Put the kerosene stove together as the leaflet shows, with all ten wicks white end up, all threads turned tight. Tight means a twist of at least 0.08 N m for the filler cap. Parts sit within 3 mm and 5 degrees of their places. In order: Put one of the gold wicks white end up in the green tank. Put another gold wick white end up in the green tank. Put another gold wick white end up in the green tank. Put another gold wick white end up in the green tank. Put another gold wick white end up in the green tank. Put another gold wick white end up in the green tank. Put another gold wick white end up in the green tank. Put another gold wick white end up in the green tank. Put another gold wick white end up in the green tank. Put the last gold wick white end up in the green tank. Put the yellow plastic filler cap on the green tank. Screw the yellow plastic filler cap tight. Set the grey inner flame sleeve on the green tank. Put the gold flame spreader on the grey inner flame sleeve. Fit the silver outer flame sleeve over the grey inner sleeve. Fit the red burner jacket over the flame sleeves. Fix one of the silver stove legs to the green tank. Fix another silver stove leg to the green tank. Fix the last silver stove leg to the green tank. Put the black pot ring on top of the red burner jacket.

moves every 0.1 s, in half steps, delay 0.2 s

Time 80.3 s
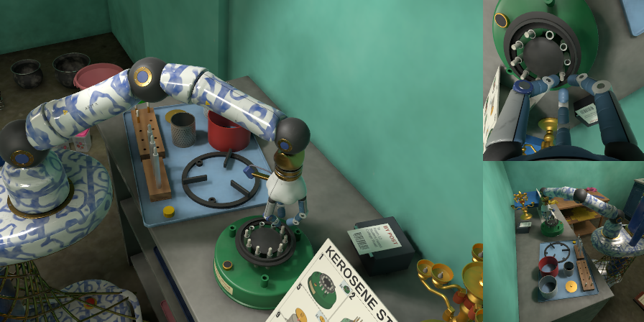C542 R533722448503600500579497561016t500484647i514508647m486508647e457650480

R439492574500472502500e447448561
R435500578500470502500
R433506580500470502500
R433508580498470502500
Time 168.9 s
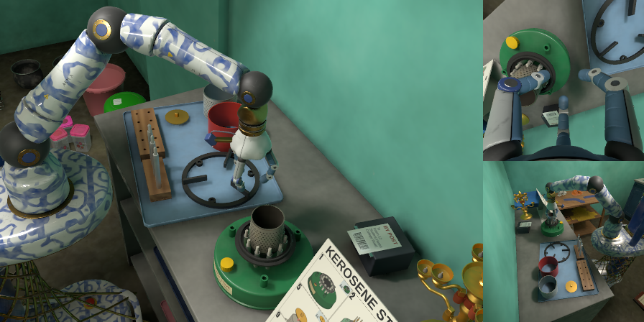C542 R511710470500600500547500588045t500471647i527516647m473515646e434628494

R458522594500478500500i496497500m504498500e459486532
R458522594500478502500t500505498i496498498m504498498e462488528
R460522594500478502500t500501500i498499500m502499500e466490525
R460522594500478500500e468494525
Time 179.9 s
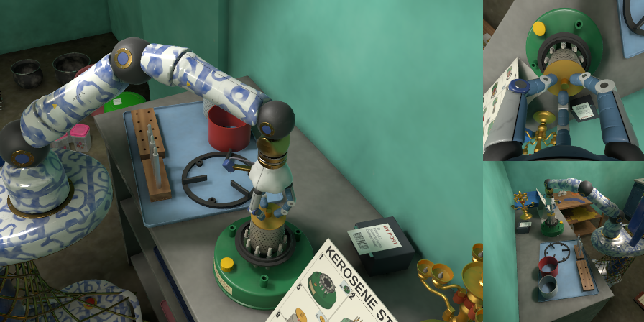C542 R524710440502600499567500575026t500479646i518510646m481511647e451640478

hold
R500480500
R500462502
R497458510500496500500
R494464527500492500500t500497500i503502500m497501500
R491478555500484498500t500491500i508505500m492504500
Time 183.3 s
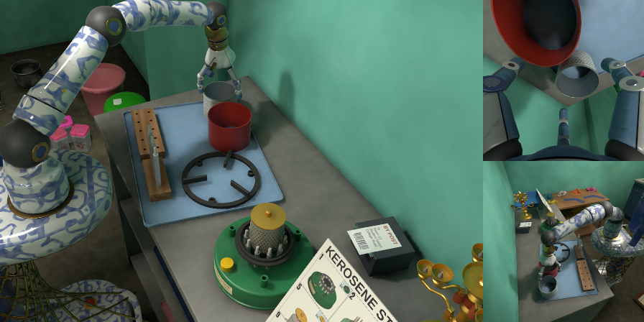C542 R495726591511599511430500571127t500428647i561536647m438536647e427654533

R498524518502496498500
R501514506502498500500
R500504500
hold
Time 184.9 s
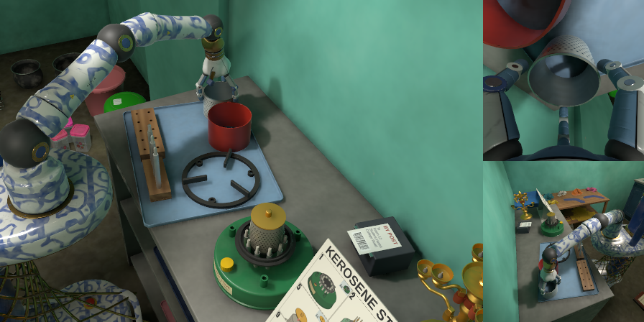C542 R493742600511599513424500565116t500433647i557533647m444533647e428664537

Rm503498500
Rt500504500i497498500m504497500
Rt500499500i500500499m501499500
Rt500503500i494496500m507496500
Rt500508501i488493501m512493501
Rt500512500i484491501m516491500
Ri485492501
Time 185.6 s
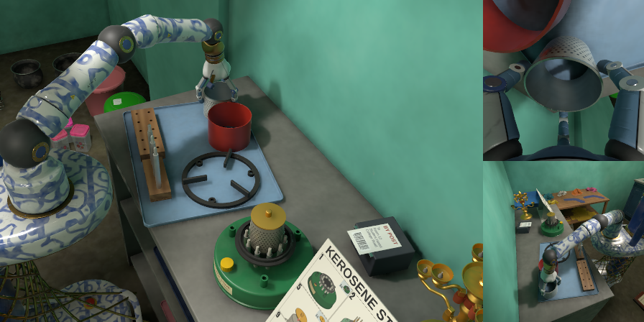C542 R493743600511598513424500565108t500437647i555531647m447530647e428664537

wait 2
R500496500
R500474500
R500446498
R497410494
R497380492
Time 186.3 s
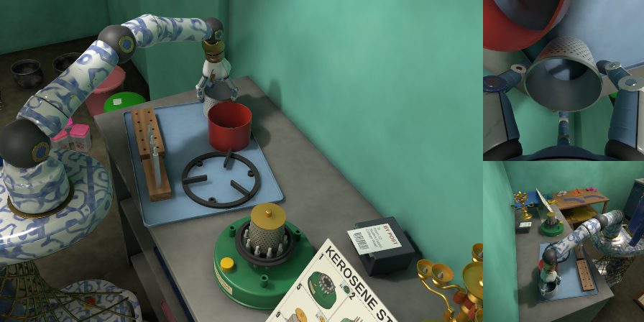C542 R493740600511599513424500565107t500438647i554531647m447531647e428662536

R495366484500504500500
R491366473500506500500e484448479
R486372455500508500500
R480382438500512500500
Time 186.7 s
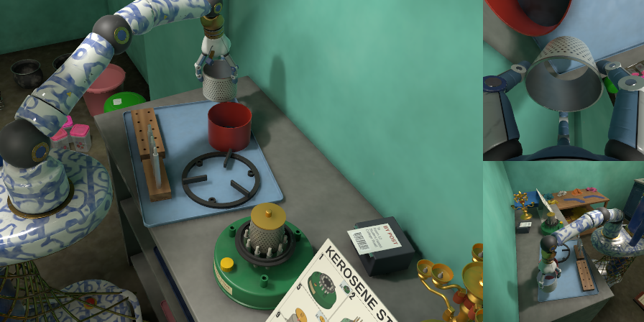C542 R492714597512598513425500566107t500438647i554531647m447531647e426651531

R474404414500516500500
R468430392498520500500
R469452376498522502500
R476470368498524502500e441424425
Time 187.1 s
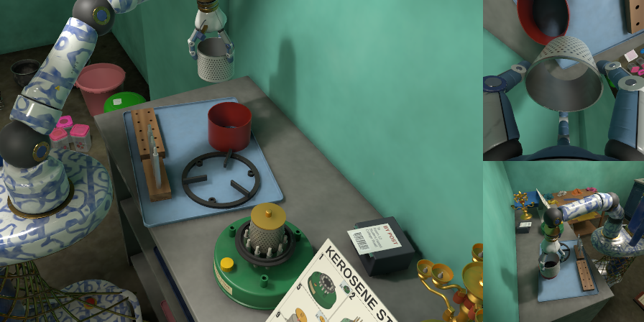C542 R487690579514598512433500575107t500438647i554531647m447531647e415631520

R490480364498526502500e453440430
R503486363498526500500e470456432
R518490364498526500500
R526492363498528502500
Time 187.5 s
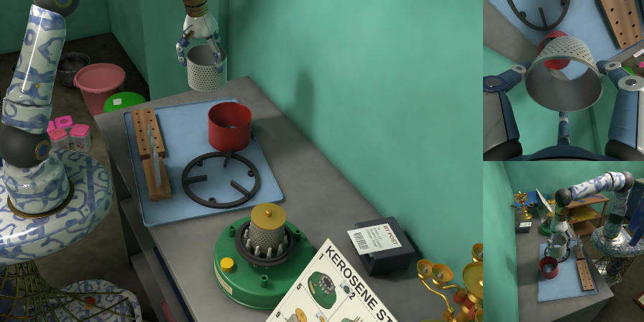C542 R484685554515598510446499584107t500438647i554531647m448531647e404617504

R532492365498528502500
R536494368498526500500
R540496370498524500500
R542496372498524500500m514491500e519500486
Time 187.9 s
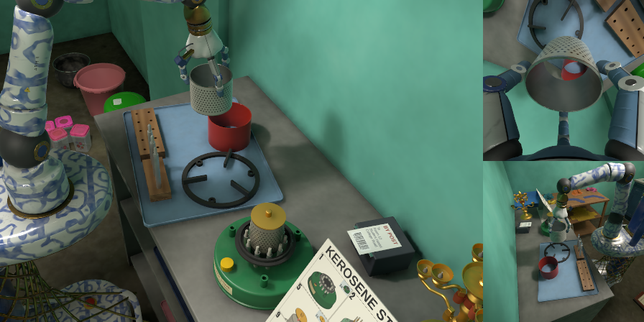C542 R490684524516598507464499593107t500438647i554531647m448531647e404613492

R546498371498526500500e526506496
R547498373498526500500
R551498375498526500500
R553498375498524500500
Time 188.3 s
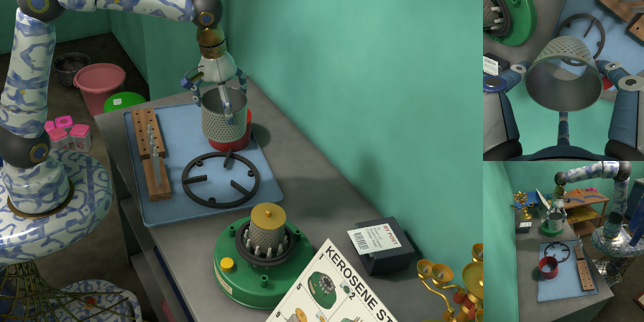C542 R500683496517598504482499598107t500438647i554531647m447530647e410614490

R553500375498524498500
R553500375500526498500e569530486
R553498377500526498500
R551502381498524498500
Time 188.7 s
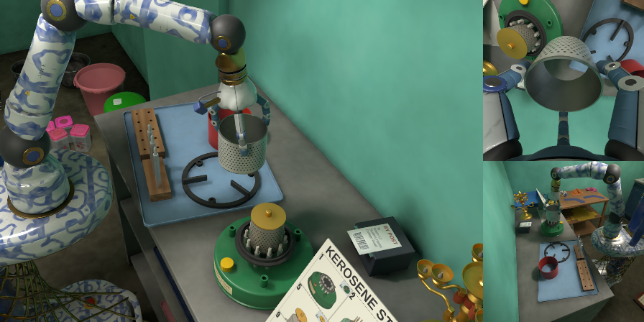C542 R512683468517599500501500600107t500438647i554531647m447530647e424619487

R543512396498520498500
R535520420500516498500
R520524458
R507526485
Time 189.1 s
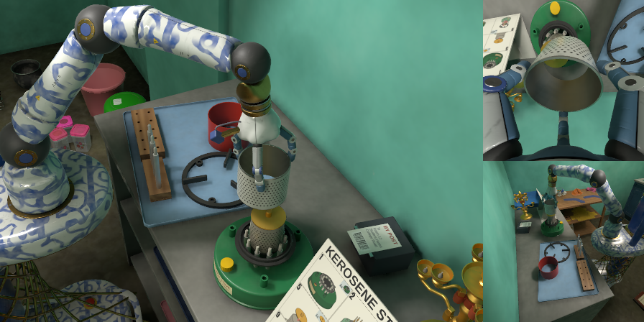C542 R522685444517599497518500598107t500438647i554531647m447530647e439628478

R498518500
R500506502
hold
R500500500
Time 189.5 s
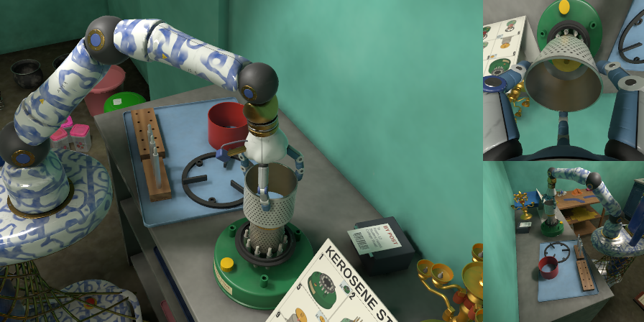C542 R524690441517598497520499598107t500438647i554531647m447530647e440628478

hold
hold
R500510500500502502500
R502524500500502504500
R502538500e513514509
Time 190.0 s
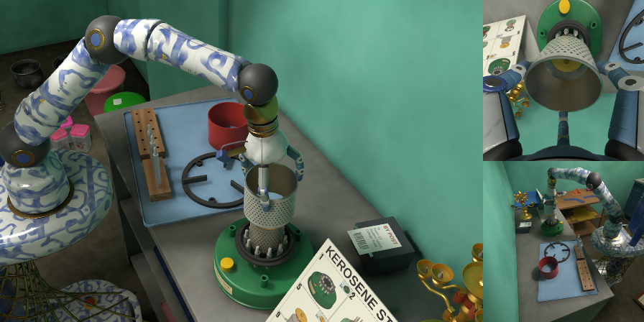C542 R524690441517598497520500598107t500438647i554531647m447530647e440629478

R500548500
R500552502
R500552500
R500554500
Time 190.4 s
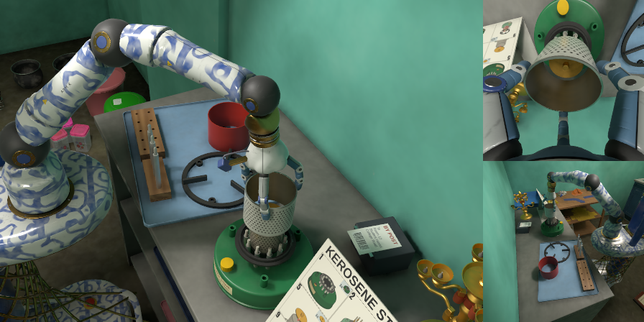C542 R524699441516599497521500598107t500438647i554531647m447530647e443631480

R498552500
R498542500
R500530500
R500524500
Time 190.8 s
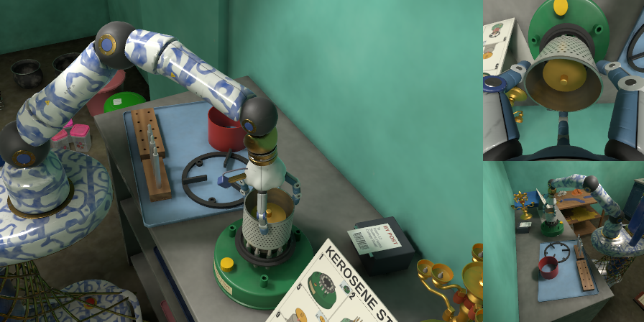C542 R524711441516599497521500598107t500438647i554531647m447530647e444633480

R500518500
R500512500
R500510500t500508501i489494501m511493501
Rt500503500i496498500m504498500
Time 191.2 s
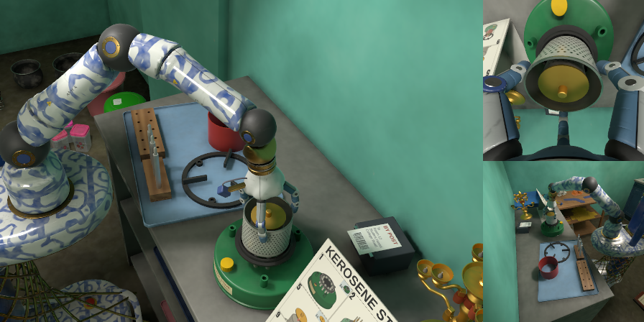C542 R524716441516599497521500598107t500438647i554531647m447530647e445634480

Rt500499500i501500500m499500500
Rt500499500i501501500m499501500
R500500500t500498500i501501500m499501500
Rt500498500i502501500m498501500
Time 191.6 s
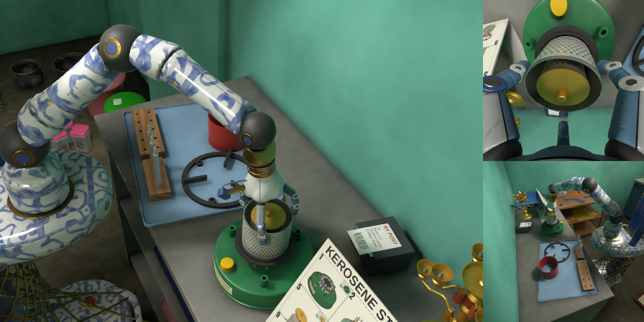C542 R524717441516599497521500598112t500435647i556532647m445531647e446634480

Rt500494500i505503500m494503500
Rt500493500i506504500m493504500
Ri504503500
hold
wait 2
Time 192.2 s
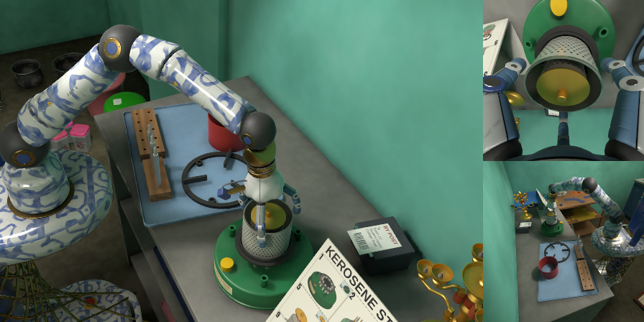C542 R524717441516599497521500598126t500428647i562536647m438535647e446634480

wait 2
R500480500
R500462500e492494505
R498448500
R498442504t500498500i502501500m498501500
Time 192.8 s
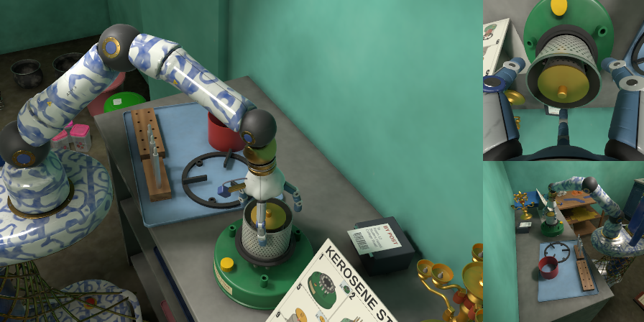C542 R524712441516599497521500598126t500428647i562536647m438535647e445634481

R496452518500498502500t500493500i507504500m493504500
R494468541500496502500t500492501i509505500m491506500
R488488569500494502500t500493500
R484502590500492504500
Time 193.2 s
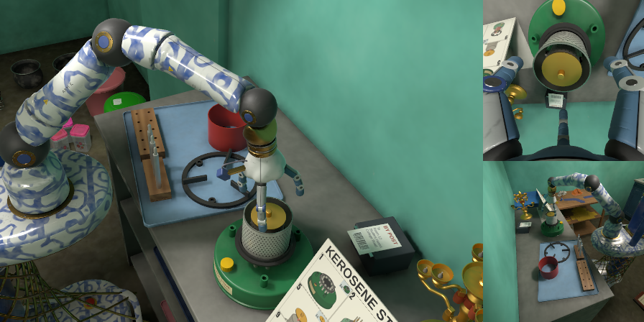C542 R524703445515599497519500598141t500422647i568540647m432539647e441631482

R483512600500490504500e476492548
R483518600498492504500
R483522600498492504500
R481522600501492506500
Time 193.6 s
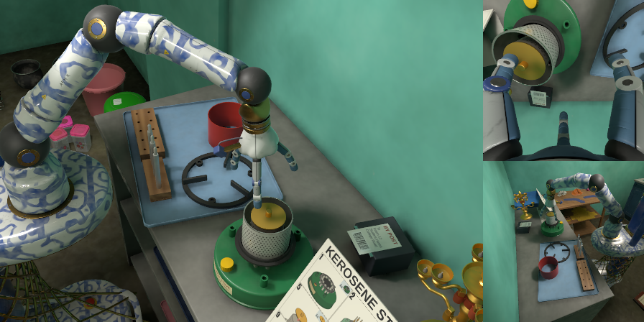C542 R520705466513599497513501599142t500418647i571541647m429541647e435628492

R483522600503492506500
R483520602500490504500e484506540
R483520600500490504500e484508544
R481522600500492504500
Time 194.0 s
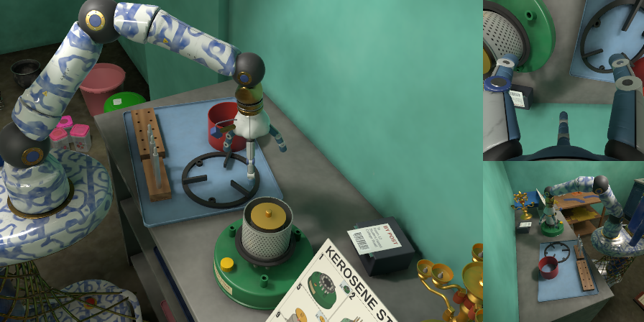C542 R516710488510599498507501600142t500418647i571541647m429541647e431628500

R483522600500492504500
R483522600502492504500
R483522602502492504500
R483520600500490504500e494524541
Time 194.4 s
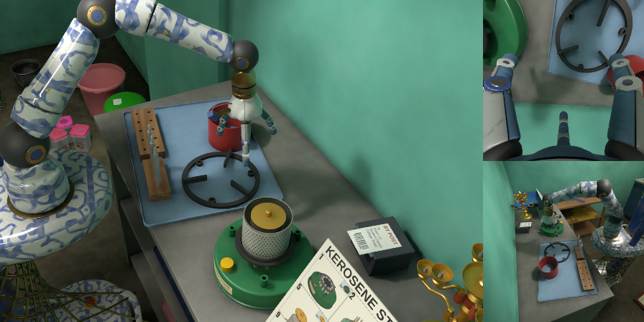C542 R512715510507600499501501600142t500418647i571541647m429541647e429631508

R483520600500490504500e496528543
R481522600500492504500e498528538
R483522600502492504500e499530534
R483522600502492504500e503536534
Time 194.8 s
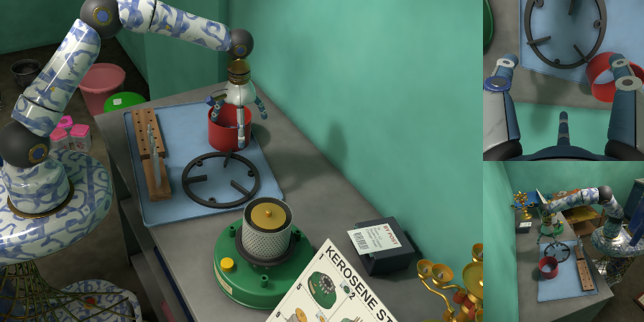C542 R508720532504600499494502600142t500418647i571541647m429541647e428637517

R483522600500492504500e505540534
R483524598500492504500e507544533
R484528588502492502500e509544533
R488532571502494502500
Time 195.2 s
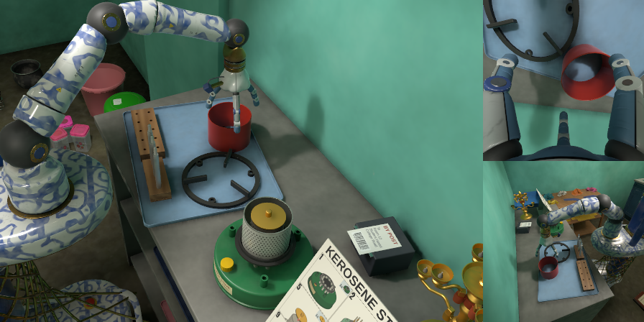C542 R503725554501600499488501599142t500418647i571541647m429541647e429646525

R492530543502496502500
R498524518
R500514504
hold
